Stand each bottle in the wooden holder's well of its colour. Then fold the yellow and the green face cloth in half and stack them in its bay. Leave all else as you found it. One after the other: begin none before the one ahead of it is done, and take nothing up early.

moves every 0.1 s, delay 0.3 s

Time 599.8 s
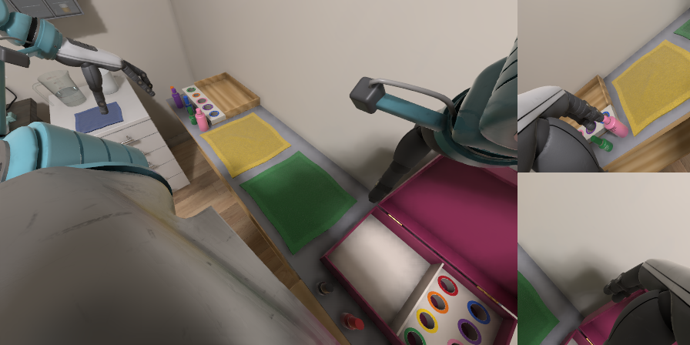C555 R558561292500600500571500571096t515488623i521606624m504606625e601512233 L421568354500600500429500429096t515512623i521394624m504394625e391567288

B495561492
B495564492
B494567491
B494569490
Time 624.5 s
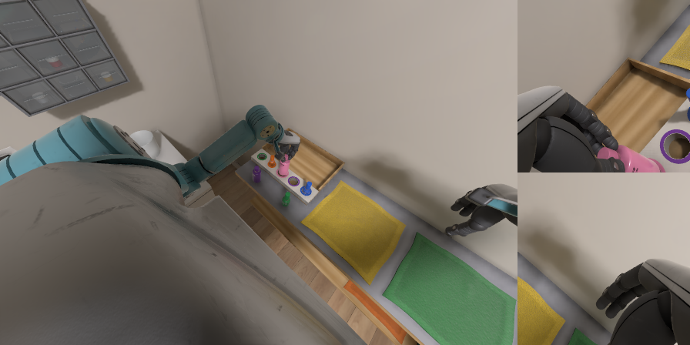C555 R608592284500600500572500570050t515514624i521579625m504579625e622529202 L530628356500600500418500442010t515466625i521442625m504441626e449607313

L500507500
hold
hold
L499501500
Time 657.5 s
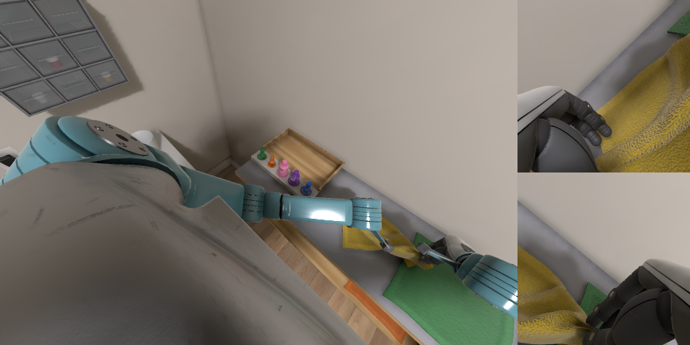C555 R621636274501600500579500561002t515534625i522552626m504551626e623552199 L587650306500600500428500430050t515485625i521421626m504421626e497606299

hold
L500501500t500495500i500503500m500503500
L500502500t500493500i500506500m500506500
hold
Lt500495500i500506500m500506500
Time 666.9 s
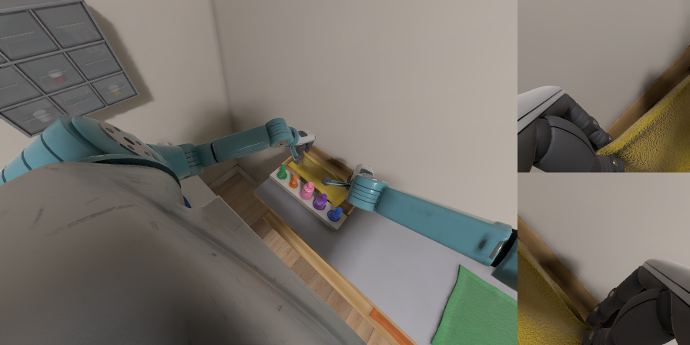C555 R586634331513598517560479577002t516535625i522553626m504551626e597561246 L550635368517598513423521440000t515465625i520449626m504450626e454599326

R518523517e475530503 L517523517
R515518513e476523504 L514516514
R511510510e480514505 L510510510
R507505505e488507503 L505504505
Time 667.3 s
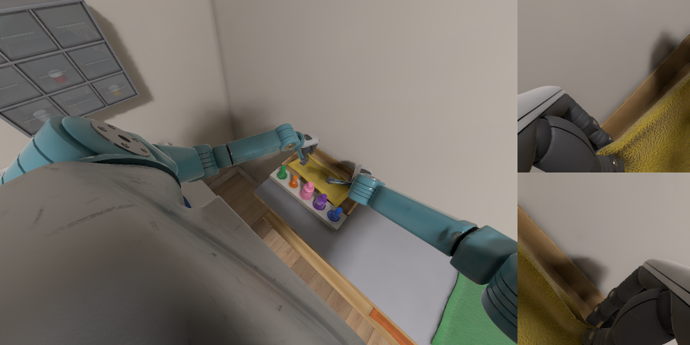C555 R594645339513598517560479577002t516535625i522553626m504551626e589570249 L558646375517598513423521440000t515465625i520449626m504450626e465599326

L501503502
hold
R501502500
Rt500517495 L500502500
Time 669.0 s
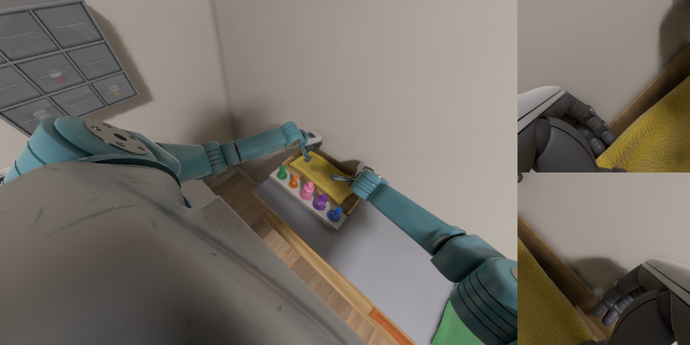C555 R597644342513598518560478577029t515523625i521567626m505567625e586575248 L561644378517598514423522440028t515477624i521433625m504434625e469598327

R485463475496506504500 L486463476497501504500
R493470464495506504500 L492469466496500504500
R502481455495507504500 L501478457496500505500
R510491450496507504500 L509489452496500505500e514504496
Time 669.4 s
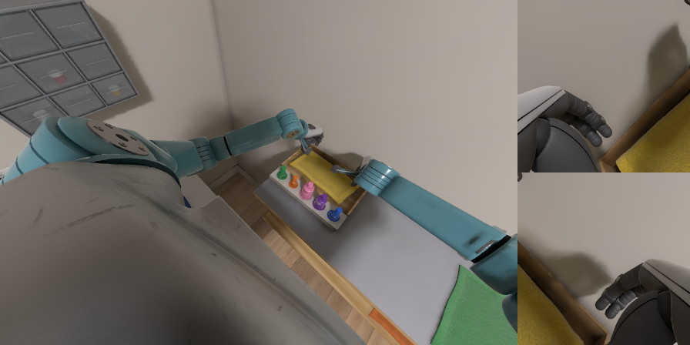C555 R590627333511599513565483574049t515515625i521579626m504579625e598566243 L555628370513599511422517439049t515485624i521421625m504421625e461596330

R514498449496507504500 L514496450496500505500e520506493
R515501449495506504500 L516500450497500504500
R515502449495506504500 L516500451497500504500
R514501452496506504500 L515500454497500504500
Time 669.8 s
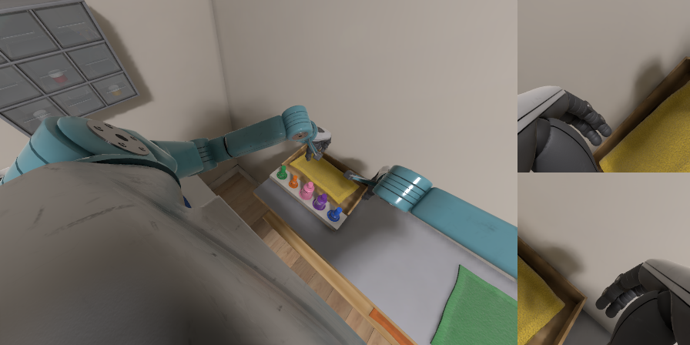C555 R592622316507599508572489569050t515514625i521579626m504580625e607563234 L556622354508600506422510439050t515485624i521421625m504421625e463596329

R512501457497505504500 L513499460497501503500
R509501469497504503500 L510499471498501502500
R506501481 L506500482499500502500
R503501492 L503501493
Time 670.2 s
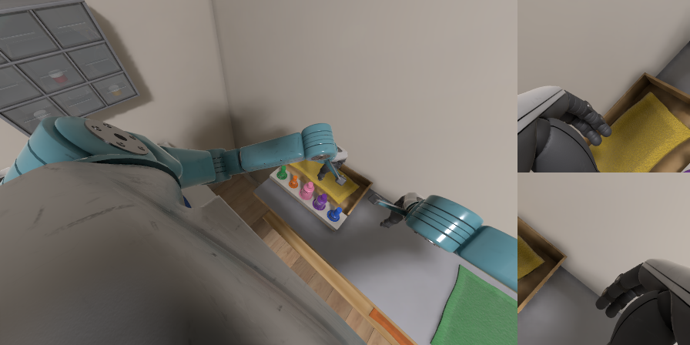C555 R598622295502600503578497563050t515514625i521579626m504580625e616562218 L563622333502600502421503438050t515485624i521421625m504421625e473600324

R501501498499501500500 L501501498
R500500500
hold
hold
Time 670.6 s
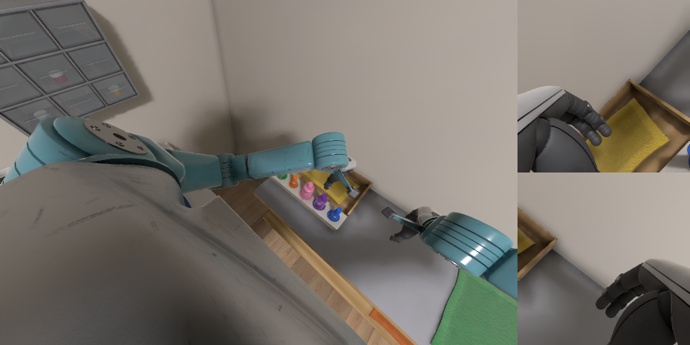C555 R601622287500600500580500560050t515514625i521579626m504580625e619561210 L565622326500600500421500438050t515485624i521421625m504421625e479602321

hold
B500498500
B500492500
B500483500
B500473500
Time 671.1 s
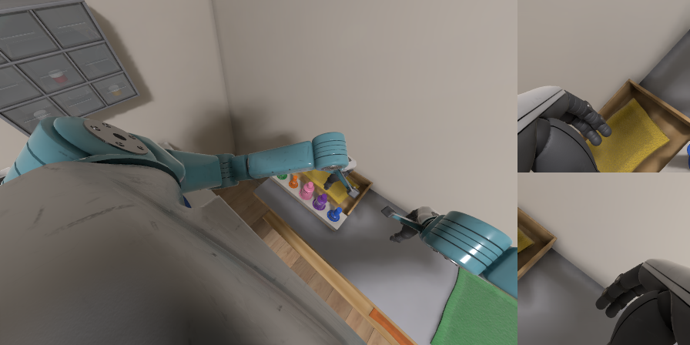C555 R601622287500600500580500560050t515514625i521579626m504580625e619561211 L565622326500600500421500439050t515485624i521421625m504421625e479602320

B499465500
B499458500
B499451500
B500446500
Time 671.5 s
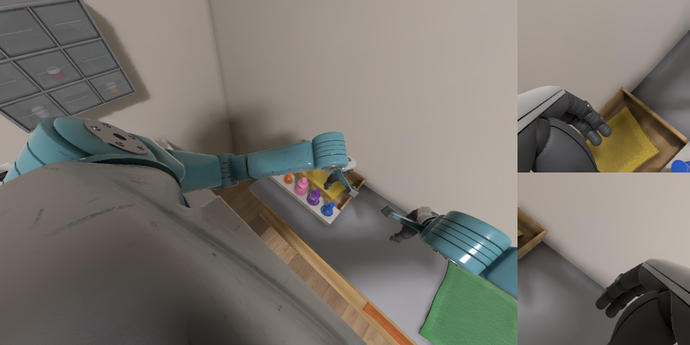C555 R601622287500600500580500560050t515514625i521579626m504580625e618561212 L565622326500600500421500439050t515485624i521421625m504421625e477602322

L501500499 B500441500
B499437500
B499434500
B499432500
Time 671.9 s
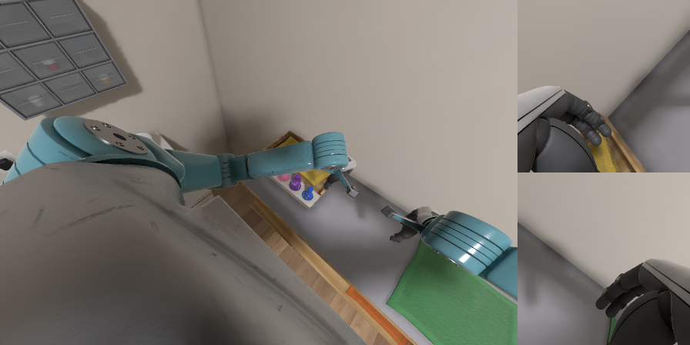C555 R601622287500600500580500560050t515514625i521579626m504580625e617561213 L565622326500600500421500439050t515485624i521421625m504421625e476602323

B499432500
B499433500
R499500500 B499435500
B499438500
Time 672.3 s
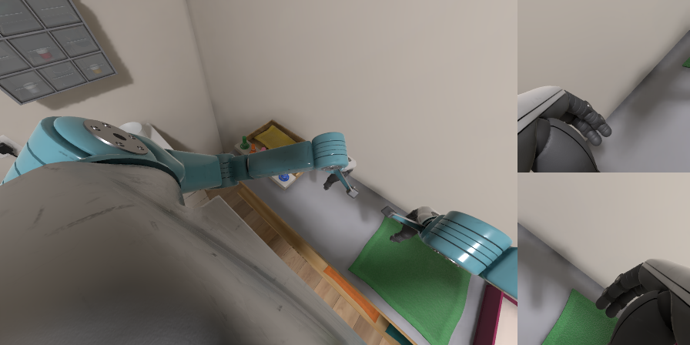C555 R601622287500600500580500560050t515514625i521579626m504580625e616561214 L565622326500600500421500439050t515485624i521421625m504421625e476602323

B499442499
B499447499
B500454500
B500461500
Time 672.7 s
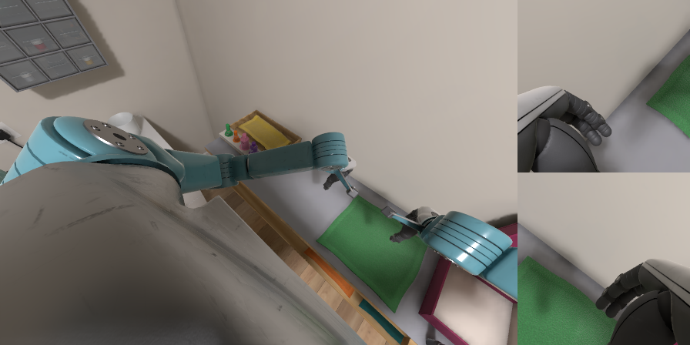C555 R600622287500600500580500560050t515514625i521579626m504580625e616561213 L565622326500600500421500439050t515485624i521421625m504421625e476602323

B500468500
B499476500
B499485500
hold
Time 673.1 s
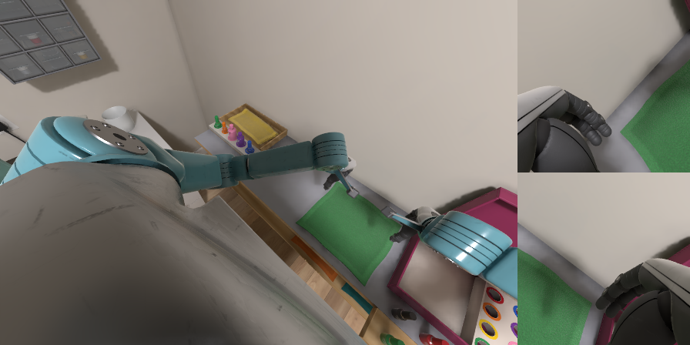C555 R600622287500600500580500560050t515514625i521579626m504580625e619561211 L565622326500600500421500439050t515485624i521421625m504421625e478602321

hold
hold
hold
hold
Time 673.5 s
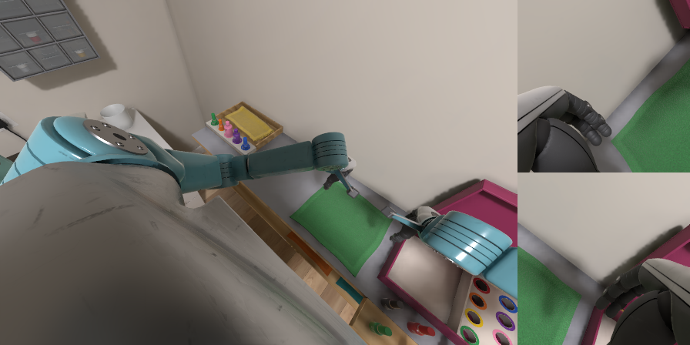C555 R600622287500600500580500560050t515514625i521579626m504580625e619561211 L565622326500600500421500439050t515485624i521421625m504421625e479602321

hold
hold
R500505500 L500505500
R499513500 L499513500
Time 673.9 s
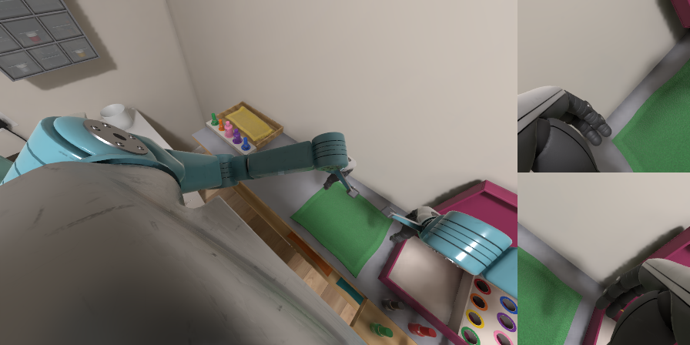C555 R600622287500600500580500560050t515514625i521579626m504580625e619561211 L565622326500600500421500439050t515485624i521421625m504421625e479602321

R498525501 L498525501
R498534503 L497534502
R498539502 L497539502
R497537501500499500500 L498537501
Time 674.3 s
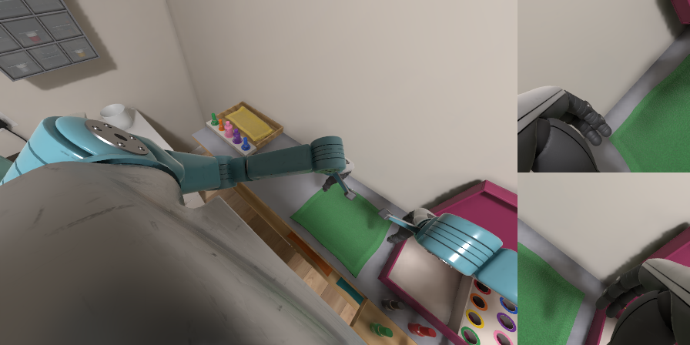C555 R600628288500600500580500560050t515514625i521579626m504580625e618564211 L565628326500600500421500439050t515485624i521421625m504421625e476603319

R498528501 L498528501
R499518501 L498518501
R499508501 L499508500
L500502500
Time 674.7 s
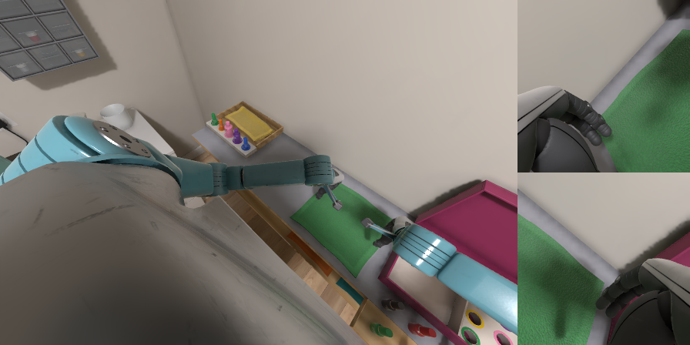C555 R599643288500600500580500560050t515514625i521579626m504580625e615571213 L563642327500600500421500439050t515485624i521421625m504421625e472606316

hold
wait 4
R500499501
hold
hold
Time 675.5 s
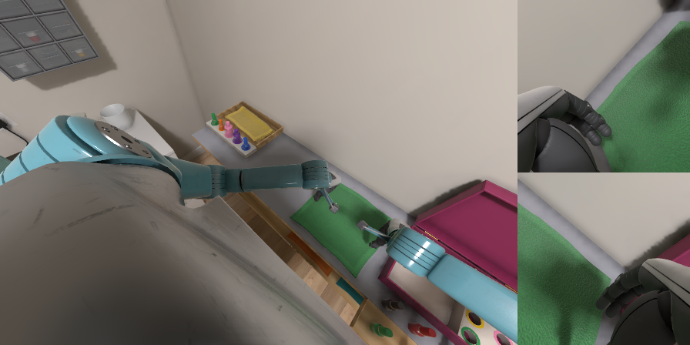C555 R599645288500600500580500561050t515514625i521579626m504580625e614572213 L563645327500600500421500439050t515485624i521421625m504421625e471607315

hold
R500506500 L500506500
R500511499 L500511500
R500516499 L500516500500499500500
R501517500 L500517500
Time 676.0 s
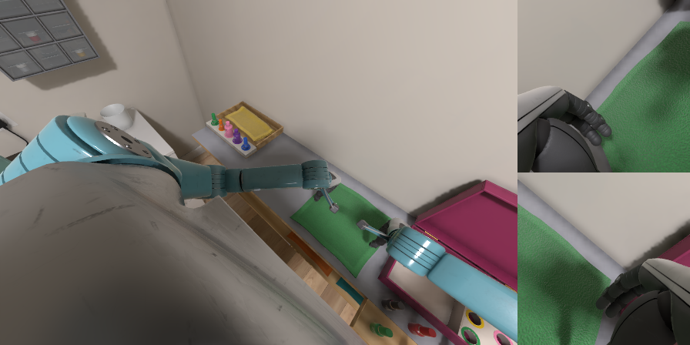C555 R599644289500600500580500560050t515514625i521579626m504580625e614572214 L563645327500600500421500439050t515485624i521421625m504421625e471607315

R500516500 L500516499
R500512500 L500512499
R500506500 L500507500
L500502500
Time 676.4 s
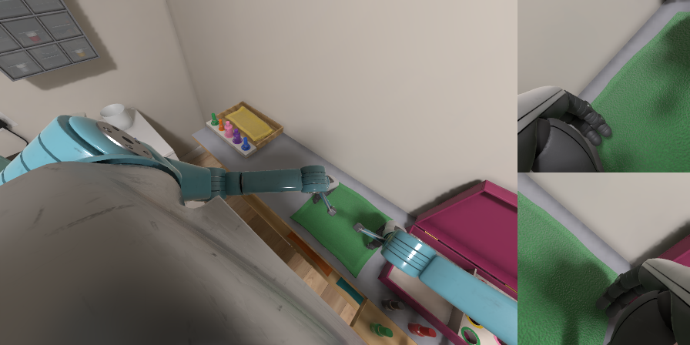C555 R599650289500600500580500560050t515514625i521579626m504580625e613575214 L563650327500600500422500438050t515485624i521421625m504421625e471608314

hold
hold
R499501500t500507500i500495500m500496501 L499501501t500493500i500505500m500504500
R499501501
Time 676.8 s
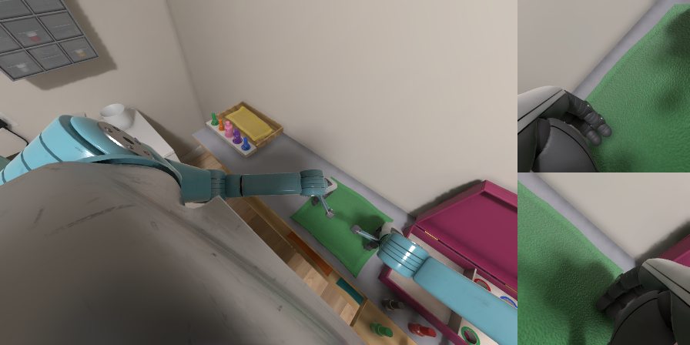C555 R599653289500600500580500561050t515514625i521579626m504579625e612576214 L563654327500600500422500438050t515486624i521421625m504421625e471608313

Ri500494500m500495500 Li500505500m500504500
Rt500506500i500494500m500494500 Lt500495500i500505500m500504500
Ri500493500m500494500 Lt500495500i500505500m500504500
Rt501505500i500493500m500494500 Li500505500m500504500
Rt500506499i500493499m500493499 Lt500495500i500506500m500505500
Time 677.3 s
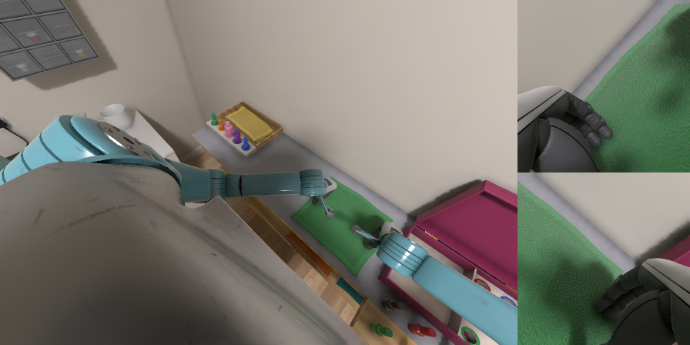C555 R599653289500600500580500560042t515519625i521575626m504577626e612576214 L563654327500600500422500438042t515481625i521425625m504424625e471608313

Rt500506499i500493499m500493499 Lt500494500i500506500
Rt500506499i500493499m500493499 Lt500494499i500506499m500505500
Ri500495500m500494500 Lt500493499i500507499m500505500
Rt500504500i500496500m500495500 Lt500493499m500505500
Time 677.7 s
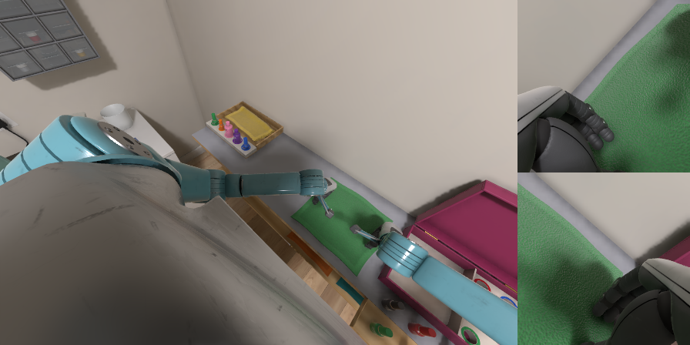C555 R599653289500600500580500561030t515524625i521567626m504571626e612576214 L563654327500600500422500438034t515478625i521430626m504429625e471608313

Rt500504500i500495500m500494500 Li500505500m500505500
Rt500504500i500494500m500494499 Lt500495500i500504500m500505500
Rt500505500i500494500m500494499 Li500505500m500505500
Rt500505500i500494500m500494500 Lt500495500i500506500m500506500
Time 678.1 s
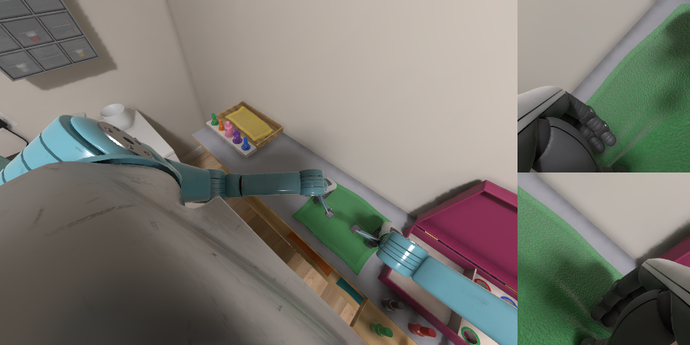C555 R599653289500600500580500561022t515527624i521562626m504566626e612576214 L563654327500600500422500438025t515474624i521436625m504433625e471608313

Rt500506500i500493500m500495500 Lt500495500i500506500m500506500
Rt500507500i500492499m500494500 Lt500494500i500507500m500506500
Rt500507499i500491497m500494499 Lt500494499i499508499m500507499
Rt500503499m500494499 Lt500493499i499509499m500507499
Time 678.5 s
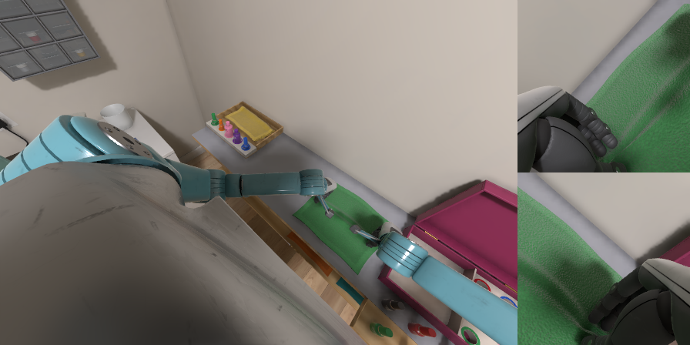C555 R599653289500600500580500561013t515530625i521557626m504560626e612576214 L563653327500600500422500438015t515469625i522440626m504438626e471608313

Ri499497499m500494499 Li500509498m500507499
Ri499500500m500494499 Lt499494500i500503499m500507499
Rm500494499 L499503499t499499500m500507499
Rt501505499m500498499 Lt500496499i499505499m500503499
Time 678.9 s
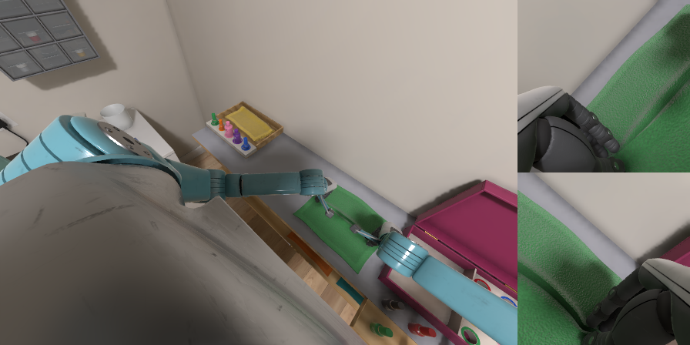C555 R599653289500600500580500561006t514532625i522550625m504555626e612576214 L563653327500600501422501438007t516466625i521445627m504443626e471608313

R501497499t502509498i500496499m500498499 L499498499t500490497i499509497m500505497
R500490500t502514497i499493498m500497498 L499491499t501486495i499512496m500506496
R501480501501500499500t502515496i499491497m500495498 L501481500t501484495i499512496m500507497e501495508
R502472503t502515496 L502473502501500499500
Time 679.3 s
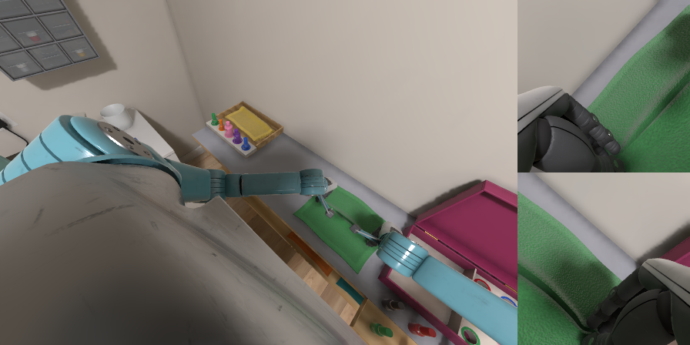C555 R599653289500600500580500561005t514531625i521551625m504552626e612576214 L563653327500600501422501438004t515465625i521447626m504446627e471608313

R504464505502500497500i499490496m501495497 L504464504502500497500
R507457508504500494500 L506456506504500495500t501484495
R509452509505500493500t502515495m501495497 L507451508505500493500t501483495
R510451509505500493500 L508450508505500493500
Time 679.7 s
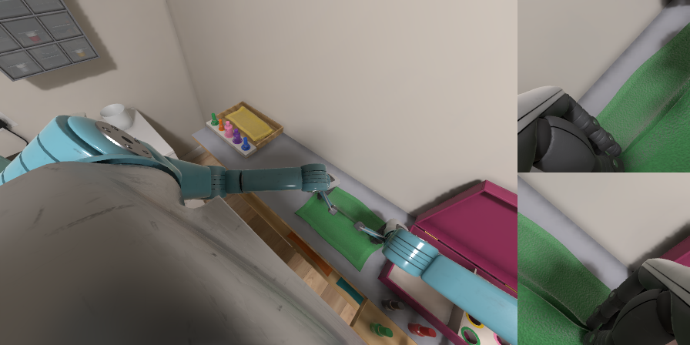C555 R599646289501600501580499561002t515534625i521550626m504551626e614573214 L564646327501600501422501438001t515465625i521450626m503449626e471607315

R509453509505500494500 L508452508505500494500
R509455509504500494500 L507455508505500494500
R507465507503500495500 L505465506504500495500i499510496m501505497e508491510
R504477504502500496500m500494498 L504477503503500497500
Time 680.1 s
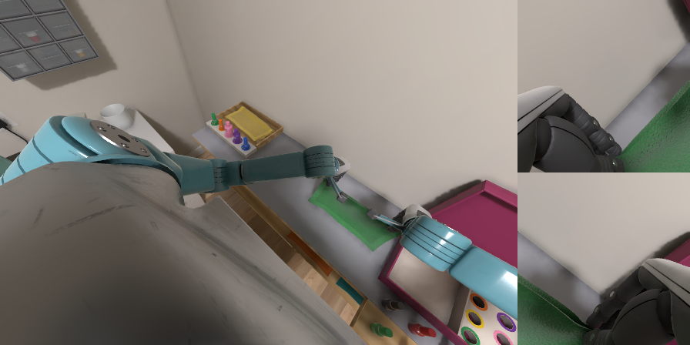C555 R603623294511599509579486560001t515535625i521551626m504551625e618562214 L567623331511599508422514439000t515465625i521450625m503449626e475603320

R502489502501500498500 L502489502
R501496501 L501496501
hold
hold
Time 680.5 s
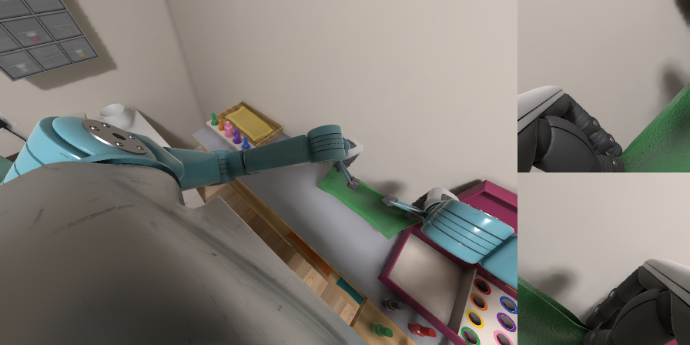C555 R606611296517598513578479559001t515535625i521551626m504551626e619557215 L570611333517598513423521439000t515465625i522451625m504449626e477600323

hold
hold
hold
B500504500
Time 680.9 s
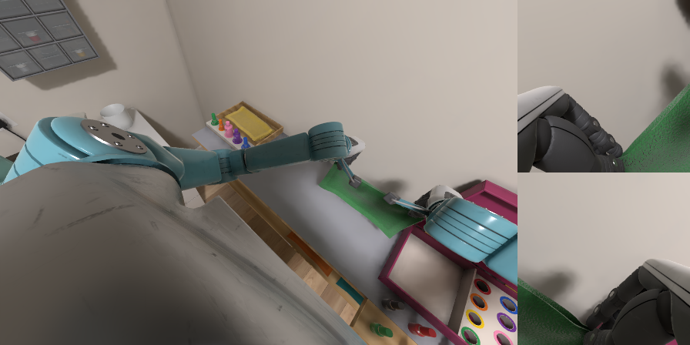C555 R606609297517598513577478559001t515535625i521551626m504550626e619557215 L570609333517598513423522439000t515465625i522451625m504449625e478600323

B500511500
B500520500
B500529500
B500537500
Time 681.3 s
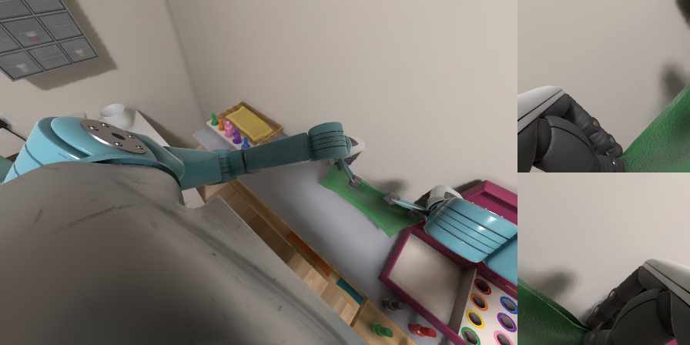C555 R606610297517598513577478559001t515535625i521551626m504550626e618557216 L570610334517598514423522439000t515465625i522451625m504449625e477600324

B501544500
B501550500
B500556500
B500561500
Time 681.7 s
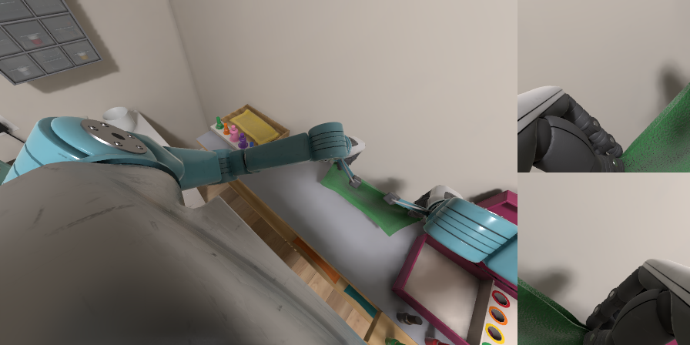C555 R606610297517598513577478559001t515535625i521551626m504550626e617557217 L570610333517598514423522439000t515465625i522451625m504449625e476600325

B500564501
B501566501
B501568500
B501568500
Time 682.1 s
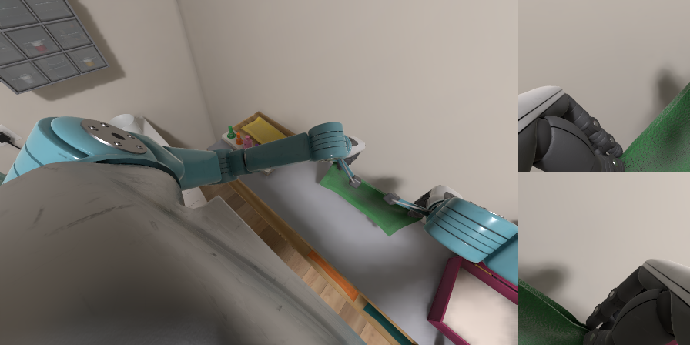C555 R606609297517598513577478559001t515535625i521551626m504550626e616557218 L570609333517598514423522439000t515465625i522451625m504449625e475600326

B500567500
B500564500
B500561500
B501557500
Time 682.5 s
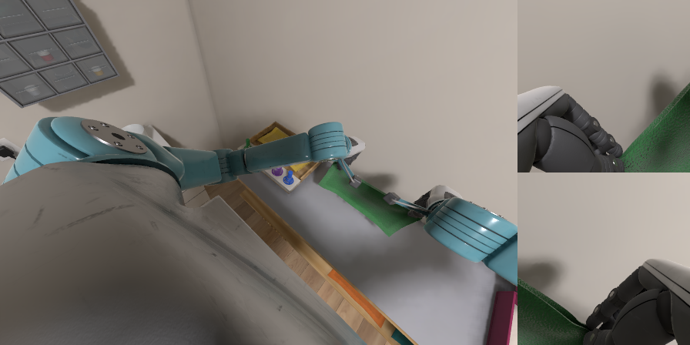C555 R606610297517598513577478559001t515535625i521551626m504550626e619557215 L570610333517598513423521439000t515465625i522451625m504449625e478600323

B501551500
B500545500
B500538501
B500530501
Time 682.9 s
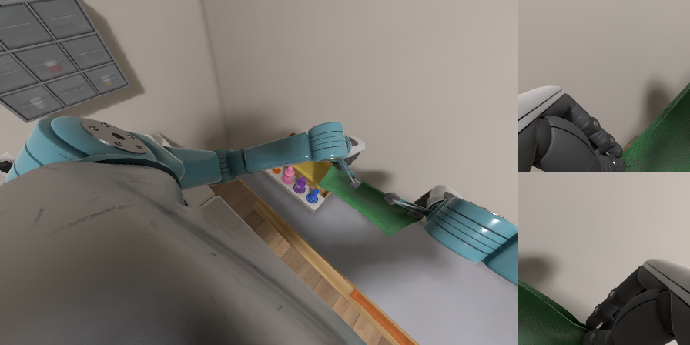C555 R606609297518598513577478559001t515535625i521551626m504550626e617557216 L570610333517598513423522439000t515465625i522451625m504449625e476600325

B500521500
B500513499
hold
hold
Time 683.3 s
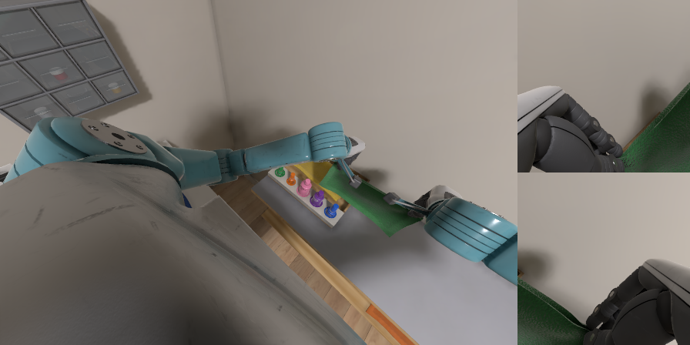C555 R606609297518598513577478559001t515535625i521551626m504550626e619557214 L570610333517598513423522439000t515465625i522452625m504449625e478600323

B500500500
hold
R496500504500499500500 L496500504
R492500507500498500500 L492500507
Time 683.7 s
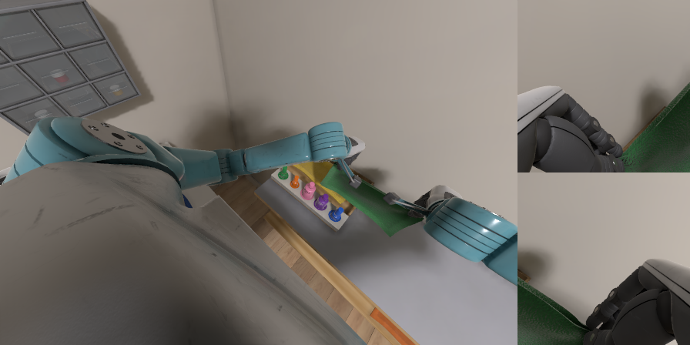C555 R606610297517598513577478559001t515535625i521551626m504550626e619557215 L570610333517598513423522439000t515465625i522452625m504449625e478600323

R485500515500496500500 L484500515
R475500525500493500500 L475500525
R467499532500491500500 L467500533
R463499536500489500500 L463500536
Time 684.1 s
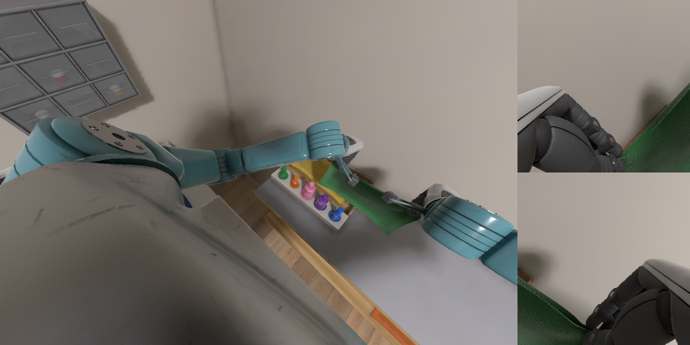C555 R604610298517598513577478561001t515535625i521551626m504550626e618557216 L568610335517598514423522439000t515465625i522452625m504449625e476600324

R464500536500489500500 L463500536
R465501534501490500500 L464501534
R471507525501492500500 L470506525
R479515512500495500500 L479514512
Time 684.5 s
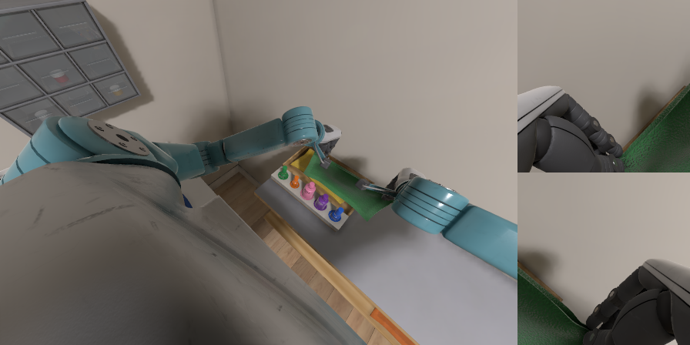C555 R592609311515598515568479570001t515535625i521551626m504550626e612558228 L555610347517598513423522439000t515465625i522452625m504449625e462597328

R491522504 L490521505e483499496
R501525504 L500525505
R509526509 L509527510
R515527514 L515527514
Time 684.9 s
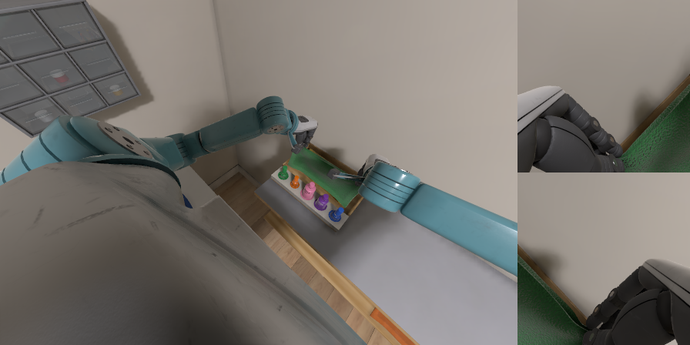C555 R579613321514598517560478577001t516534625i521551626m504550626e605559238 L543613358517598513423522440000t515465625i522452625m504449625e447593330

R518526516 L517526517
R518526517 L518525517
R519526517 L518525518
R519525518 L518525518
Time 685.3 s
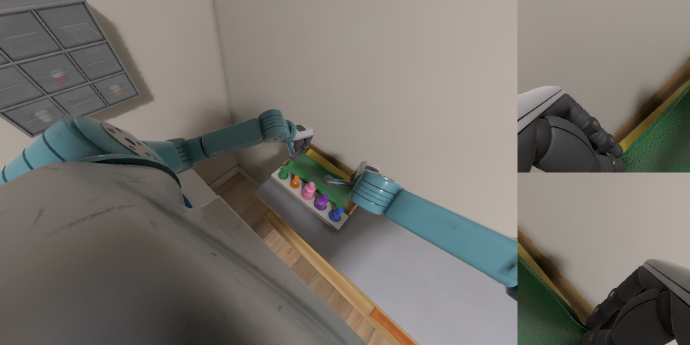C555 R582624325513598517560479577001t516534625i521551626m504550626e602565240 L545624362517598513423521439000t515465625i522452625m504449625e448596328

R519525518 L518526518
R518526517 L518526518
R518525517 L517525517
R518523517 L517523516
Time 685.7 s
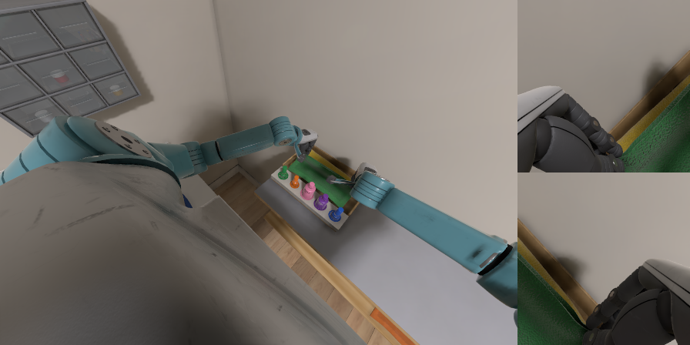C555 R590636334513598517560479577001t516534625i521551626m504550626e596570243 L554636370517598513423521439000t515465625i522452625m504449625e459598327

R515519515 L515518514
R512512511 L511511511
R508506507 L506505507
L502503503
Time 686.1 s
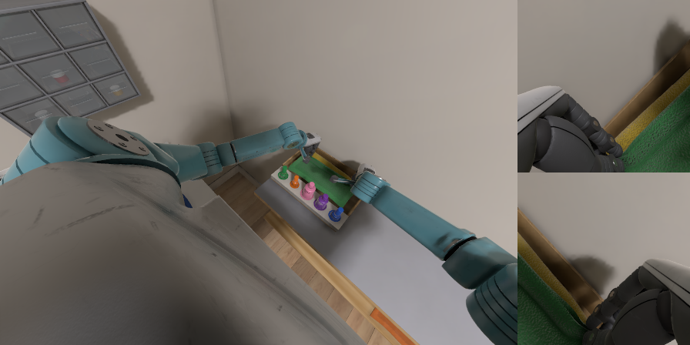C555 R597645340513598517560479577001t516534625i521551626m504550626e589574247 L561645377517598513423521439000t515465625i522452625m504449625e467598327

hold
hold
hold
R501501500t501512496i499493497m500498497 L500501501t501486495i498506497m500503498
